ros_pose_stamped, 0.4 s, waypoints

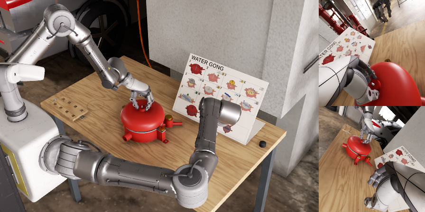R 609 -400 177, 0 0 -100, 48 87 0, 35, tips 14 25 134, 26 76 135, 7 77 136, -11 43 71. L 618 -20 137, 2 1 -100, -64 77 0, 26, tips 15 -28 134, 26 -70 136, 7 -69 136, -12 -47 60. Base. Camera -378 -1061 1273, 57 54 -62, 66 -75 -3
right_pose: {position: {x: 0.6090, y: -0.3997, z: 0.1765}, orientation: {x: -0.250, y: -0.968, z: -0.002, w: 0.002}}
right_gripper: {position: 0.0348}
right_thumb: {thumb_x: 0.0144, thumb_y: 0.0251, thumb_z: 0.1344}
right_index: {index_x: 0.0259, index_y: 0.0758, index_z: 0.1353}
right_middle: {middle_x: 0.0070, middle_y: 0.0765, middle_z: 0.1359}
right_ring: {ring_x: -0.0105, ring_y: 0.0434, ring_z: 0.0710}
left_pose: {position: {x: 0.6179, y: -0.0202, z: 0.1372}, orientation: {x: -0.343, y: 0.939, z: 0.002, w: 0.009}}
left_gripper: {position: 0.0256}
left_thumb: {thumb_x: 0.0148, thumb_y: -0.0277, thumb_z: 0.1343}
left_index: {index_x: 0.0264, index_y: -0.0696, index_z: 0.1356}
left_middle: {middle_x: 0.0067, middle_y: -0.0693, middle_z: 0.1357}
left_ring: {ring_x: -0.0116, ring_y: -0.0470, ring_z: 0.0600}
base: {forward: 0.0000, left: 0.0000, turn_left: 0.000}

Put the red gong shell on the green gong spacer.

right_pose: {position: {x: 0.6089, y: -0.3997, z: 0.1766}, orientation: {x: -0.250, y: -0.968, z: -0.002, w: 0.002}}
right_gripper: {position: 0.0456}
right_thumb: {thumb_x: 0.0133, thumb_y: 0.0198, thumb_z: 0.1344}
right_index: {index_x: 0.0259, index_y: 0.0818, index_z: 0.1353}
right_middle: {middle_x: 0.0070, middle_y: 0.0815, middle_z: 0.1349}
right_ring: {ring_x: -0.0105, ring_y: 0.0437, ring_z: 0.0706}
left_pose: {position: {x: 0.6185, y: -0.0203, z: 0.1363}, orientation: {x: -0.343, y: 0.939, z: 0.003, w: 0.009}}
left_gripper: {position: 0.0247}
left_thumb: {thumb_x: 0.0147, thumb_y: -0.0264, thumb_z: 0.1343}
left_index: {index_x: 0.0265, index_y: -0.0706, index_z: 0.1356}
left_middle: {middle_x: 0.0069, middle_y: -0.0703, middle_z: 0.1357}
left_ring: {ring_x: -0.0111, ring_y: -0.0463, ring_z: 0.0603}
base: {forward: 0.0000, left: 0.0001, turn_left: 0.000}
